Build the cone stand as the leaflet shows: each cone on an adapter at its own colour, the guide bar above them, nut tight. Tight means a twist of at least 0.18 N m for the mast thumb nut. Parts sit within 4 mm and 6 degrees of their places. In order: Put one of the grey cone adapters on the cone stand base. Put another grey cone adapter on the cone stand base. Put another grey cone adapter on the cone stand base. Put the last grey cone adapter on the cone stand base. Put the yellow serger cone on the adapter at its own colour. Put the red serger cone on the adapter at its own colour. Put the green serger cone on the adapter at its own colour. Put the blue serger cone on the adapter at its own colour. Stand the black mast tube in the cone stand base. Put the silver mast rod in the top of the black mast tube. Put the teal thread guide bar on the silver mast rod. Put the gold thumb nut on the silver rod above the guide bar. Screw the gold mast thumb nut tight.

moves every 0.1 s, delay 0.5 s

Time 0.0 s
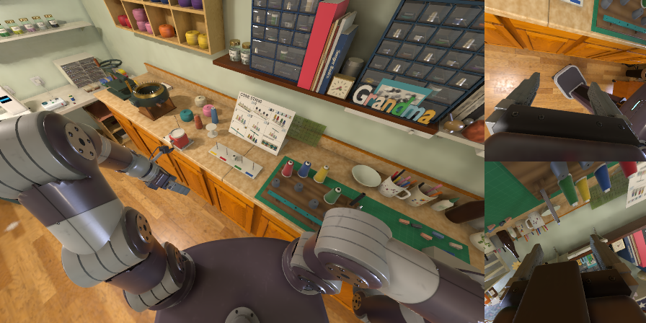C552 R605655292544529585418474551094e575569245 L435640334541590515573477435094e433535285 E496551

hold
B502502498
B508508494
B517517489
B525525483
R494498505 B532531478
B538537474
B542541471
B545543469
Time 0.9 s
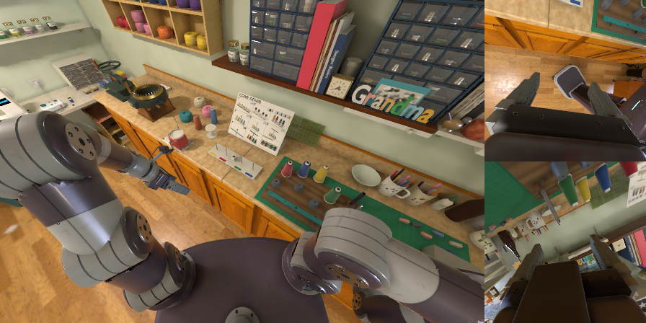C551 R605655292544529585418473551094e574569246 L435639334540590515573478435094e432535286 E496551

B546544468
B545543469
B543541470
B539537473
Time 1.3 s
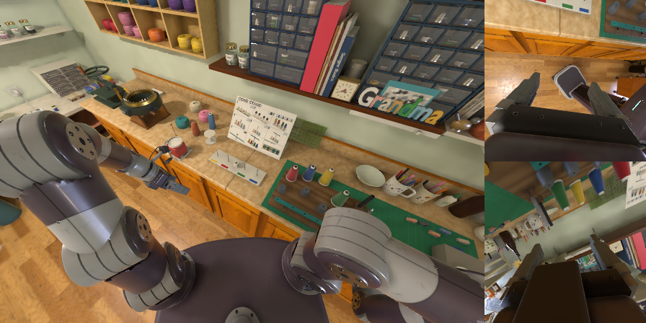C552 R605654292544529585418474551094e575569245 L435640334541590515573477436094e433536286 E496551

B534533477
B527527482
B519519487
B511511492
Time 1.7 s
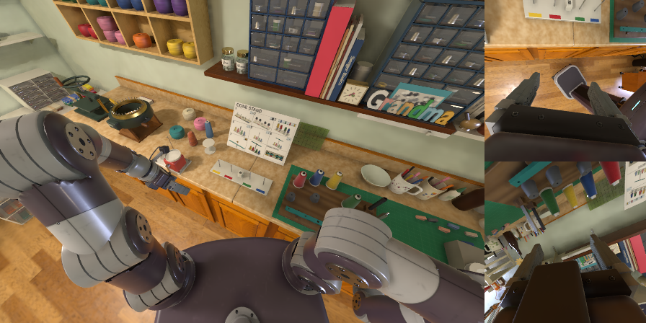C552 R605654292544529585418474551094e576569244 L436640334541590515573477436094e434535285 E496551

hold
hold
hold
hold
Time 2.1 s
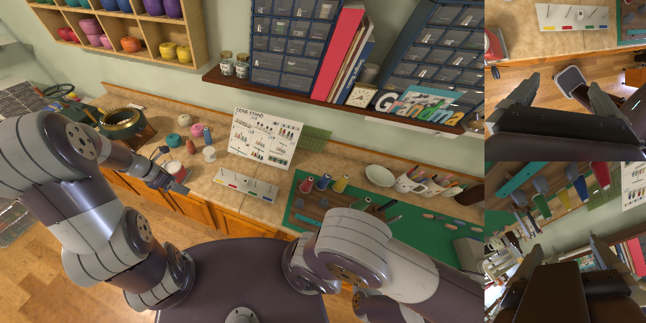C552 R606654291544530585418474552094e577569243 L436641333541590514573477436094e435535284 E496551

hold
E499500
E486502
E458506
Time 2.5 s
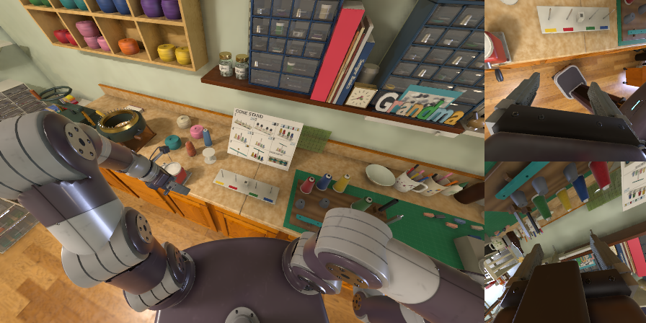C552 R605655292544529585418474551094e575569245 L435640334541590515573478435094e433535285 E496551

E426510
E401513
E394514
E407513
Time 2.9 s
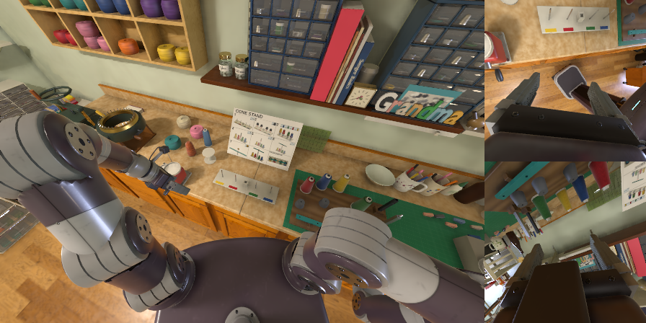C552 R604654293543529585418474550094e575569246 L434640333541590515574477437094e433535284 E495551

E438509
hold
hold
hold
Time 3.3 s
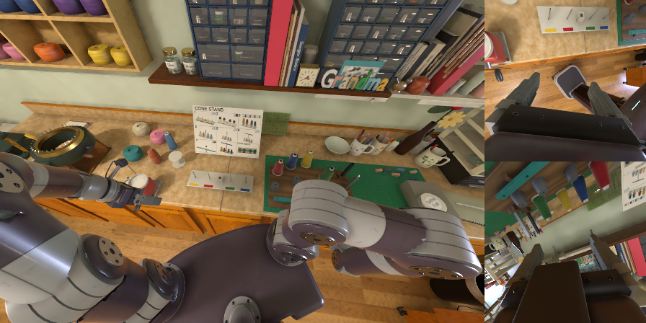C555 R575654329509529595405474517094e565568274 L402639304532590529592477468094e418535259 E474554

hold
hold
hold
R501501503495505505500
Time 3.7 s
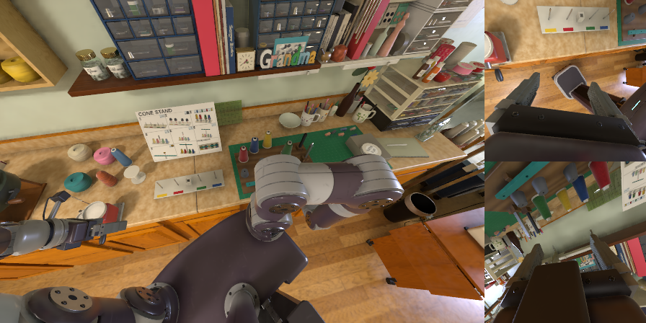C556 R553653344489529595404474497094e555568288 L389639283526590535597477488094e415534242 E462556

R503503507490511511497
R504504511487516516500
R505504513484519519500e486477522 Le501500500
R505505513485521521500e491477526 Le500501500
R505506513487523521495e490481526 Le500501500
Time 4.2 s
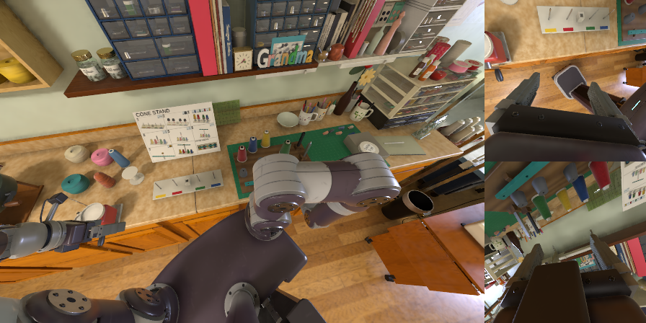C556 R553653345490532594404471500094e554566289 L389639283525590535597477488094e415534242 E462556

R505507513489525520500
R504507512491525520500
R504507512493526520500
R503507512494527520497
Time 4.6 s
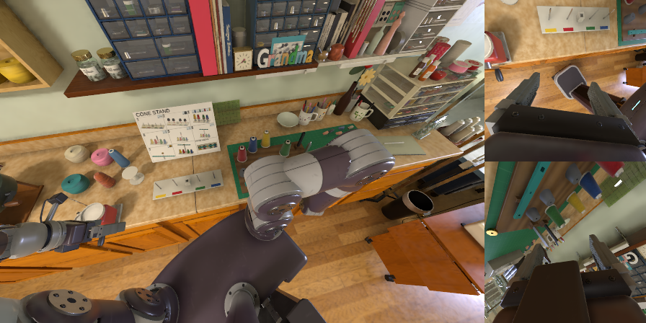C556 R555655350502548587417452529091e550560296 L389639283525590535597478488094e415534242 E462556

R503507512496527519507
R503507511497527519500
R502508511498528519500
R502508511499528518497
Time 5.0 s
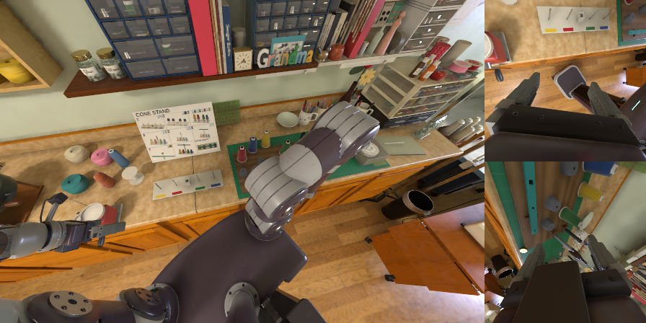C556 R557658356515564576454437562086e544553306 L389639283525590535597477488094e415534242 E462556

R501507510500528517507
R500508509501528517500
R500508509502528518500
R500507509503528518497
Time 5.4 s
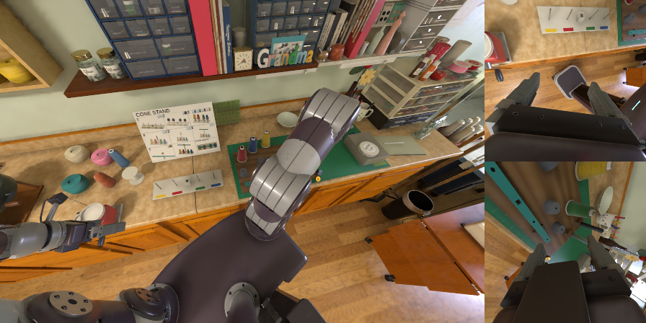C556 R558662361523574564503434575083e539551314 L389639283525590535597477488094e415534242 E462556

R499507508504528518500
R499508508504528519500
R499507509505527519500
R498508509505527518500
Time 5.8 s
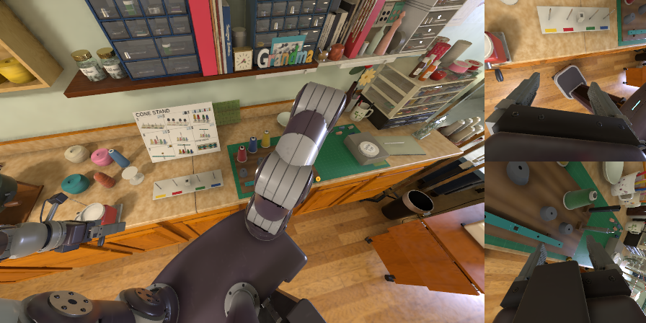C556 R558667367527581552558443559080e535552323 L389639283525590535597477488094e415534242 E462556

R498508508504528518500
R499508508504529517496
R499508509504529516500
R497510509503527516493
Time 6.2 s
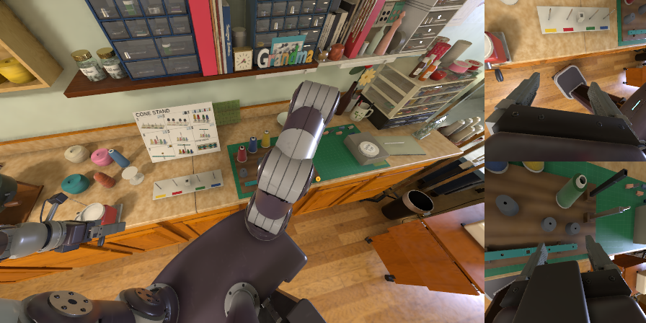C556 R558670370525585547587459528077e535554326 L389639283525590535597477488094e415534242 E462556

R496515513498519513500
R496520517495509509500
R497521513496503505500
R498517507498500502500
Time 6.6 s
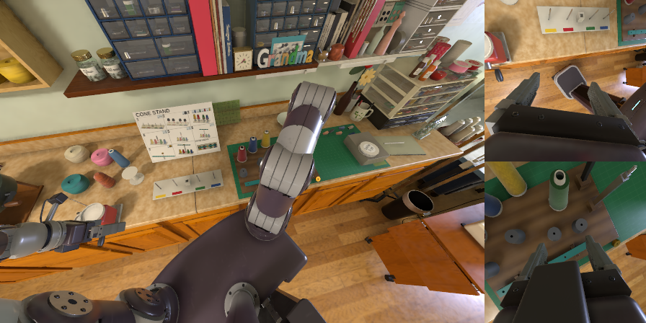C557 R557674375521588542597487479073e536557331 L389639283525590535597477488094e415534241 E462556

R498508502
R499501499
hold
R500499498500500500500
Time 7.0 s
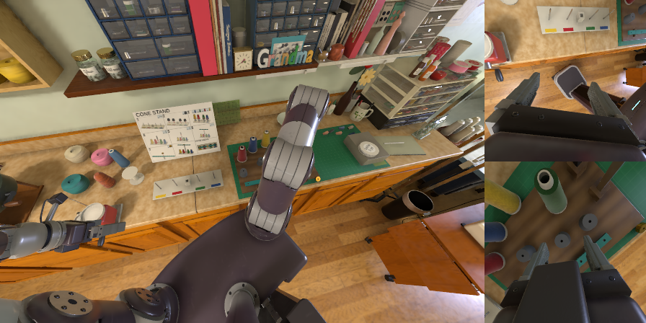C557 R556683381515593534592500461070e537564339 L389639283525590535597477488094e415534241 E462556

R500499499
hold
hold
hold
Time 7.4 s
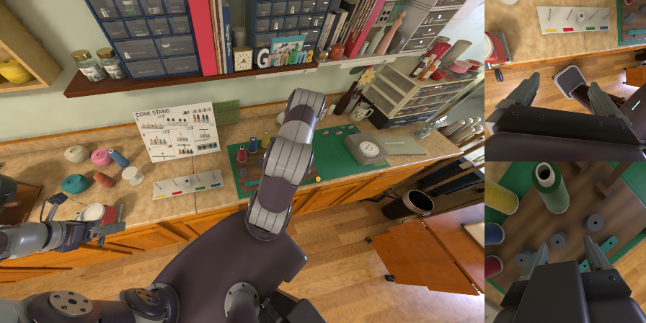C557 R555686382514593534592500461070e538567340 L389639283525590535597477488094e415534241 E462556

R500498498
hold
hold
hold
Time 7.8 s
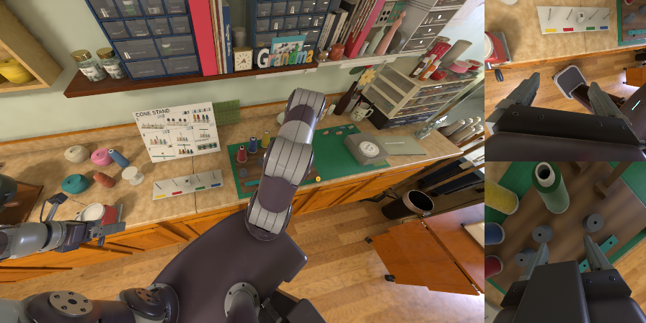C557 R555685382514593533592500461070e538566340 L389639283525590535597477488094e415534241 E462556

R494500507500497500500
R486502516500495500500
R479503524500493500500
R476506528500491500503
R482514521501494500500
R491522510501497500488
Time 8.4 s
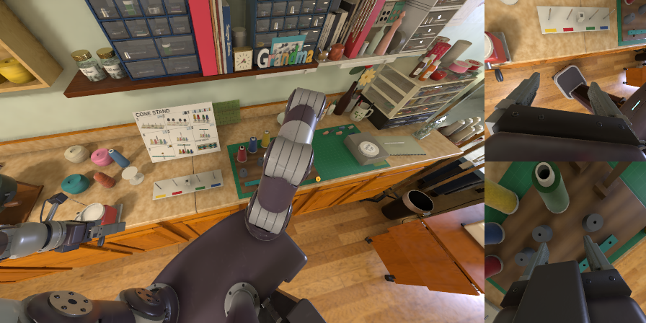C557 R555685383514593533592500462070e537567341 L389639283525590535597477488094e415534241 E462556

R496522502
R499519499
R500513498
R500507498
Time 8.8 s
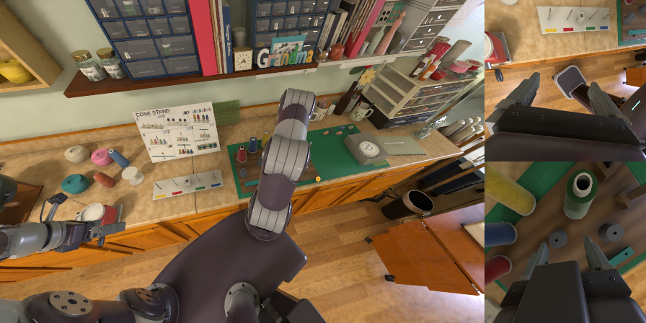C557 R547687392511593534596500471073e533570345 L389639283525590535597477488094e415534241 E462556

R500502499
hold
hold
R500499498500500500460
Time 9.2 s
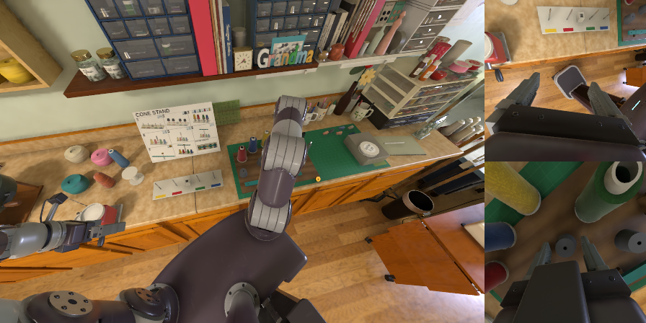C557 R545698395510593535596500474061e532580350 L389639283525590535597477488094e415534241 E462556

R500499499500500500460
R500499499500500500460
R500499499500500500490
R500499499500500500490
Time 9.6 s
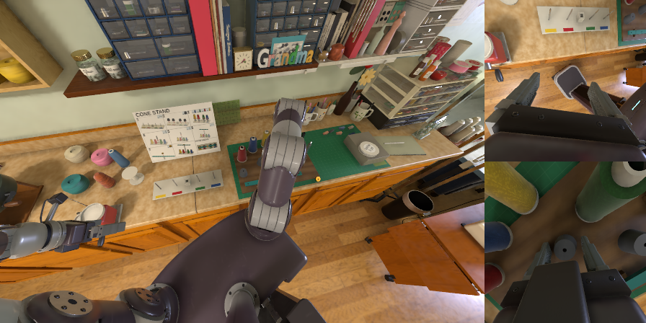C557 R545699395510593535596500474061e533580350 L389639283525590535597477488094e415534241 E462556

R500499499500500500490
R500494499
R500487499
R500479499
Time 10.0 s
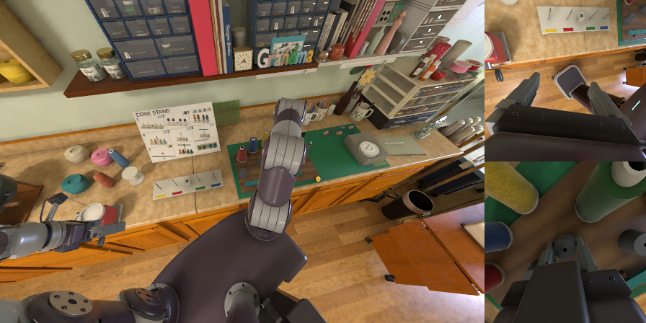C557 R545699395510593535596500474042e533580350 L389639283525590535597477488094e415534241 E462556

R500473498
R500474498
R500481498
R501488499
R501494500
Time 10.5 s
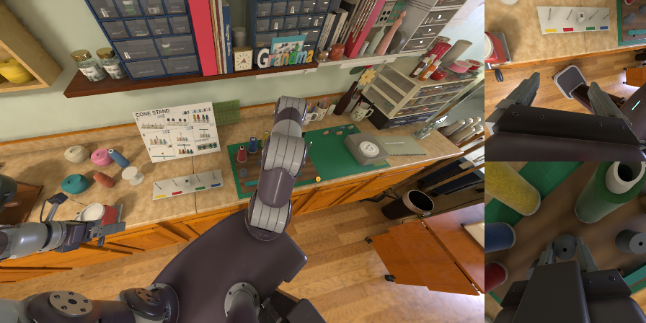C557 R545694395510593535596500474042e532576349 L389639283525590535597477488094e415534241 E462556

hold
R500499499
hold
hold
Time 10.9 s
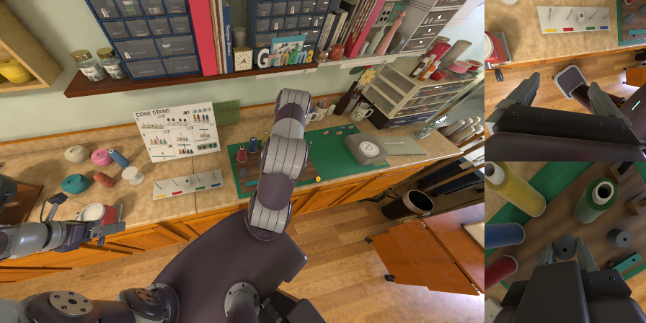C556 R545686395510593535596500474042e531570346 L389639283525590535597477488094e415534242 E462556

R488497492500497500500
R475495485500494500500
R463494480500492500500
R455493477500489501500
R452492475500487501500
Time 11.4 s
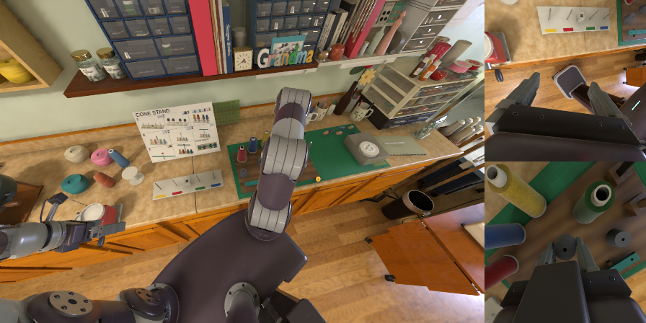C557 R545685395510593535596500474042e531569345 L389639283525590535597477488094e415534241 E462556

R451492475500487501500
R451493475500485501500
R451494475500484501500
R450494477500483501500
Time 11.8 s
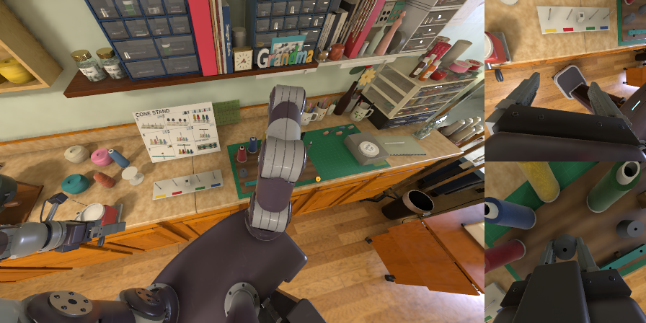C557 R530683387506593536599499486042e523564342 L389639283525590535597477488094e415534241 E462556

R449494479499482501500
R449495479499482501500
R449495479500482501500
R449495480500481501500
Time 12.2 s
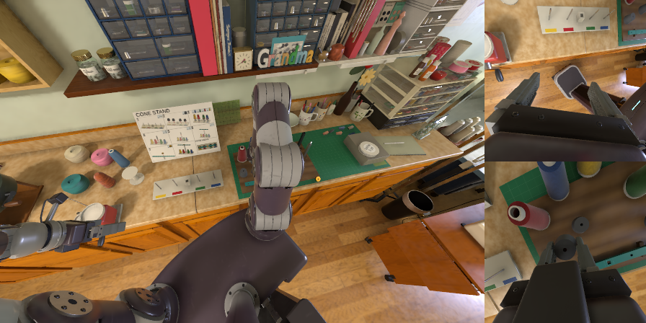C557 R509680377498593537600499507042e511560337 L389639283525590535597477488094e415534241 E462556

R449494481499481501500
R449495481499482501500
R448495482500482501500
R447495484500483502500
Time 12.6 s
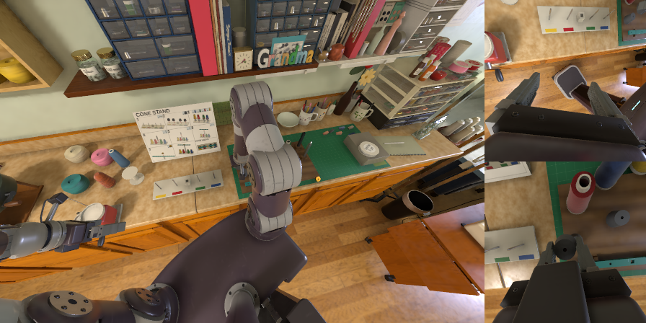C557 R489678369490593535595499530042e502557333 L389639283525590535597477488094e415534241 E462556

R447496485499484501500
R447496486499485501500
R447496486500486501500
R447496486500487501500
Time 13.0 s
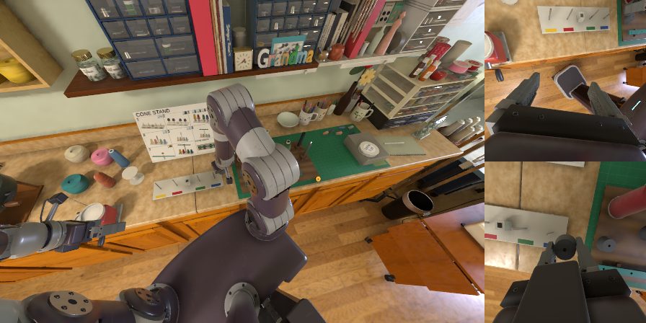C556 R464676360480593530582499558042e488556325 L389639283525590535597477488094e416534242 E462556

R447497486500488501500
R445497487500489501500
R445497488500490501500
R445497490500491501500
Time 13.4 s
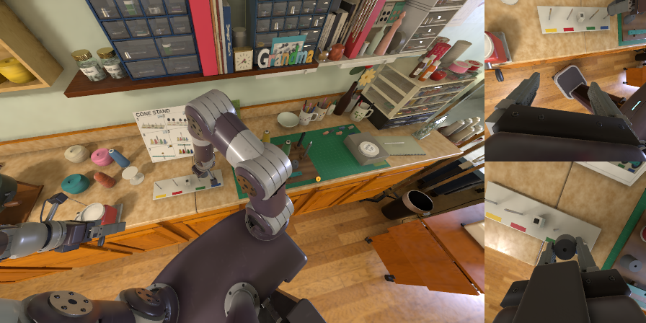C556 R444675355474593525569500573042e480557322 L389639283525590535597477488094e416534242 E462556

R446498491500492501500
R447498491500493501500
R450498492500494501500
R462501495500495501500
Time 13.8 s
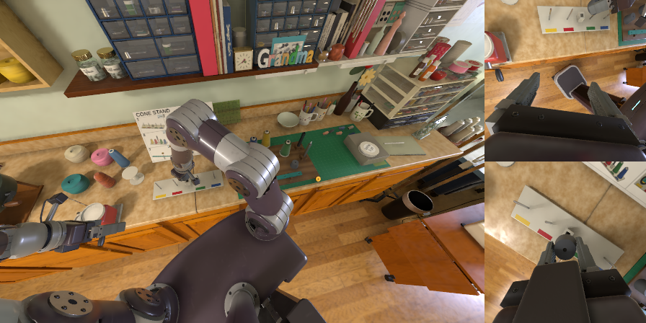C556 R418674350470593519554500584042e468562318 L389639283525590535597477488094e416534241 E462556

R475505498500497501500
R487509499
R497511500
R501507500
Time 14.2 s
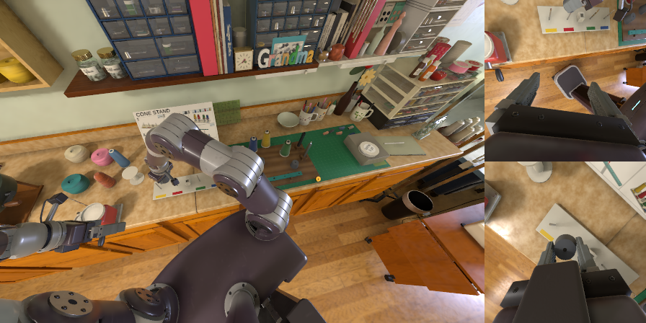C556 R395674346468593516544500590042e457570315 L389639283525590535597477488094e416534241 E462556

hold
hold
hold
hold
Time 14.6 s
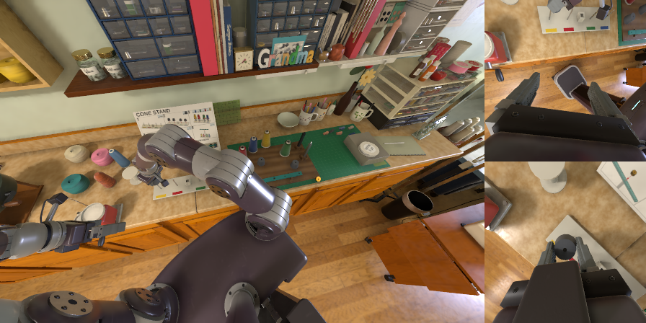C556 R387677345467593515542500591042e454575315 L389639283525590535597477488094e416534241 E462556

hold
hold
R503499501
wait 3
R497504500500499500500
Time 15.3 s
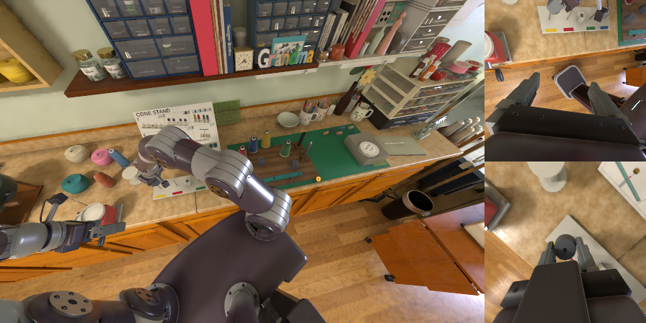C556 R387678345467593515542500591042e453577315 L389639283526590535597477488094e416534241 E462556

R494510500
R495513501
R499515500
R502521500
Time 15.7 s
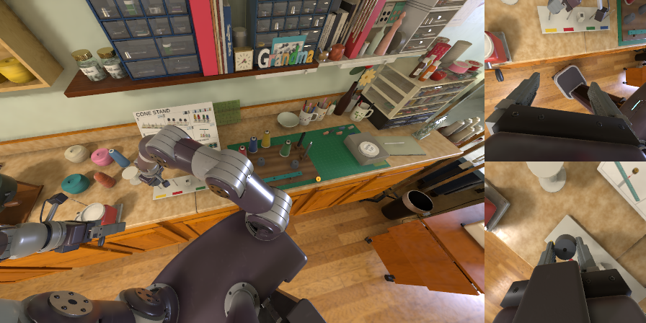C556 R388678346467593515542500591042e453577316 L389639283526590535597477488094e416534241 E462556

R503528501
R503528501
R503524501
R503517501
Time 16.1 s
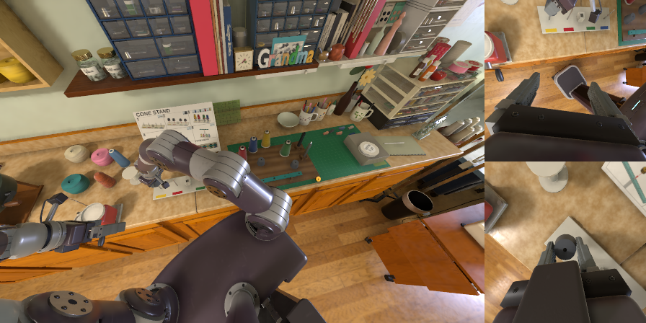C556 R385684346467593514541501591042e451582316 L389639283526590535597477488094e416534242 E462556

R503511501
R503505501
R503502501
hold
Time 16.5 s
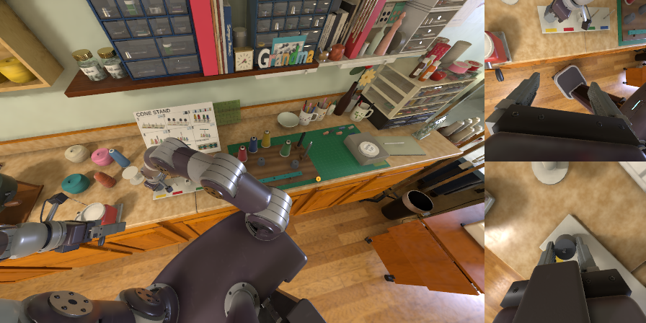C556 R385696346467593515541500591042e449591318 L390639283525590535597477488094e416534242 E462556

hold
R503499501500500500519
hold
hold
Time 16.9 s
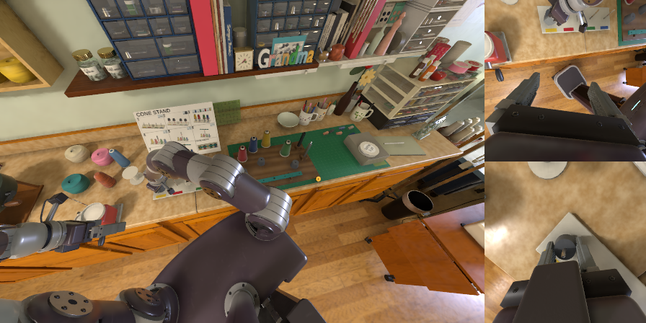C556 R385699346467593515541500591042e448594318 L390639283526590535597477488094e416534242 E462556

hold
R501499499
hold
hold
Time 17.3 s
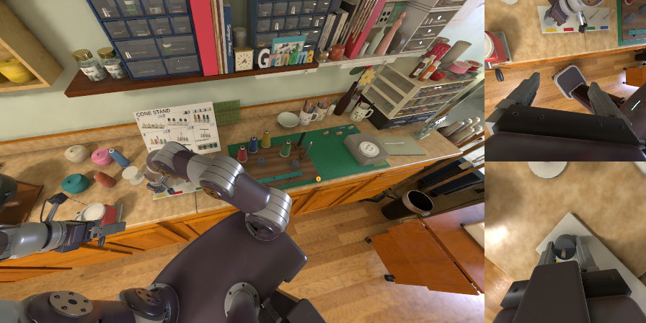C556 R386699346467593515541500591057e448594318 L390639283526590535597477488094e416534242 E462556

hold
hold
R503486500
R507473501500501500504
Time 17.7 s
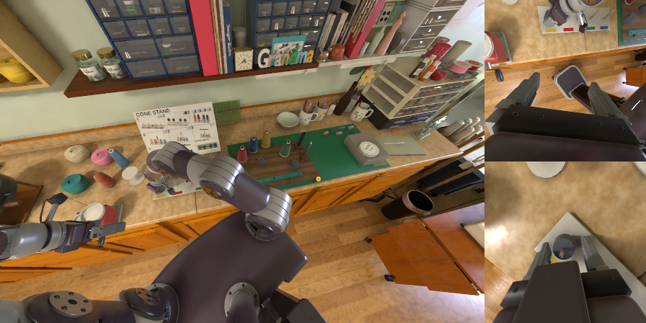C556 R386699346467593515541500591061e448594318 L389639283526590535597477488094e416534241 E462556

R523470504500503500500
R540474507500505499500
R549480509500506499500
R552486510500507499500
R553491510499509499500
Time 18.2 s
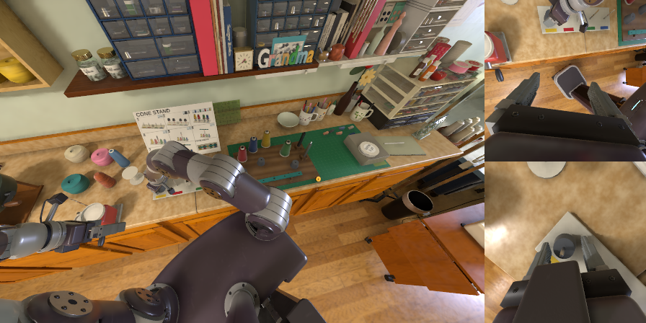C557 R386697346467593515541500591061e449592317 L389639283526590535597477488094e416534241 E462556

R554493510499509499504
R555494511500509499500
R556495511500510499500
R556495512499512499500
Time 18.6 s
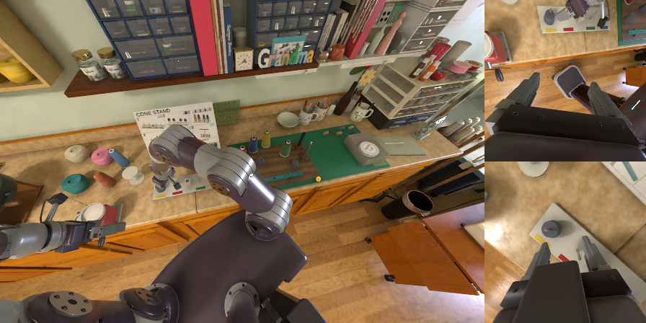C556 R403685349468593518548500588065e459574319 L389639283526590535597477488094e416534242 E462556

R557496513499512499500
R557498512500513499500
R556499512500514499505
R556499511500515499500
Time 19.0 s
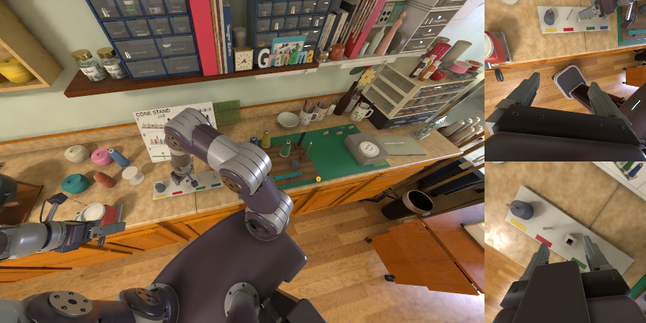C556 R426682353471593521559500580069e470566322 L389639283526590535597477488094e416534241 E462556

R556499511500516499497
R556500511500517499500
R557500510499518499500
R556500510500518499500
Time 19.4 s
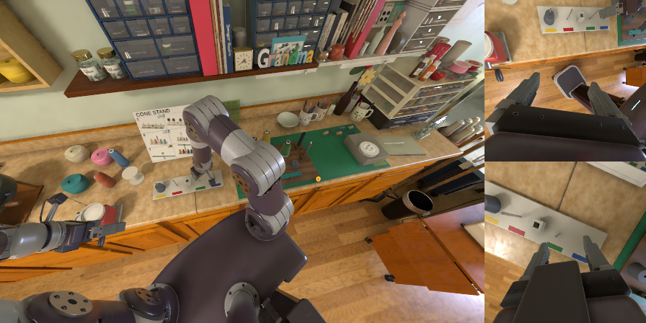C557 R449681358476594526573500568070e481562326 L389639283526590535597477488094e416534241 E462556

R554500510500518499500
R550500509500517499500
R543501507500515498500
R529505504500511498500
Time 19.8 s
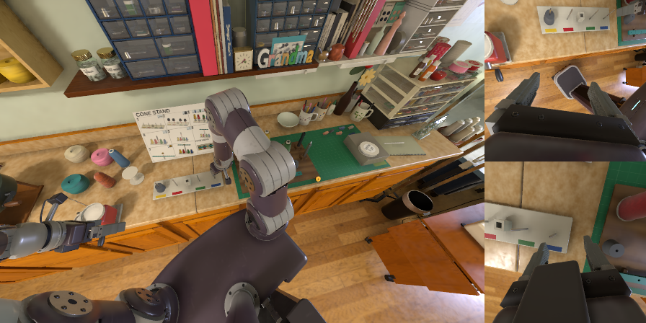C556 R473681363483594530587501548071e493560331 L389639283526590535597477488094e416534242 E462556

R516509502500506499500e506509510
R507506501e502507508
Re500503503
R501499499500501500500
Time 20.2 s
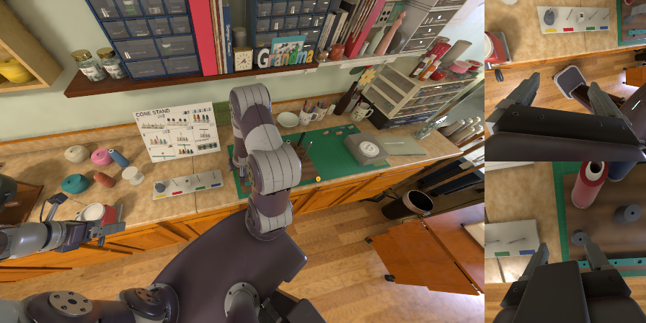C557 R493681367489594532596501528071e503559334 L389639283526590535597477488094e415534241 E462556

hold
hold
hold
hold
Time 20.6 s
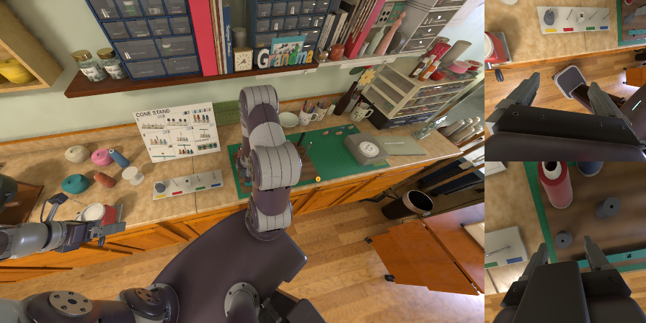C557 R501685369494594533598500518071e507562337 L389639283525590535597477488094e415534241 E462556

hold
R500500499
R500500498
R500499498
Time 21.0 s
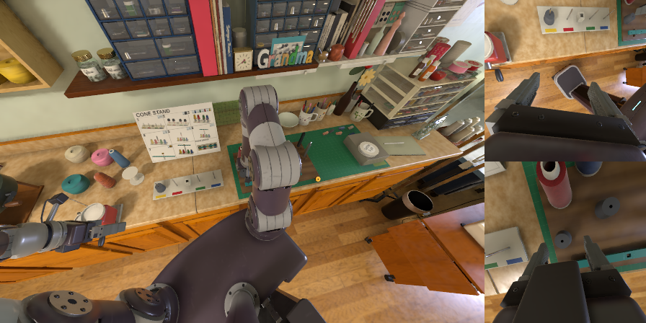C557 R501685369494594532599500517071e507562337 L389639283525590535597477488094e415534242 E462556

hold
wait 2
R496512501500498500500
R493525502500497500491
R494529502
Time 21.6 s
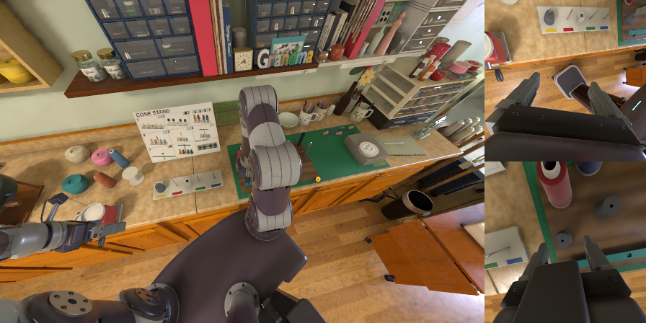C557 R501685369494594532599500517071e507562337 L389639283525590535597477488094e415534242 E462556

R497526500501499500500
R499518499501499500500
R501510498
R501504498
R500501499500500500503
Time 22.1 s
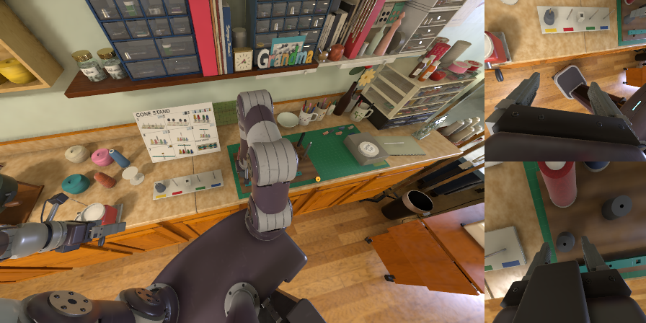C556 R499692370493595532598500519062e505567341 L389639283525590535597477488094e415534242 E462556

hold
R500499500500500500460
R501499499500500500460
R501499499500500500460
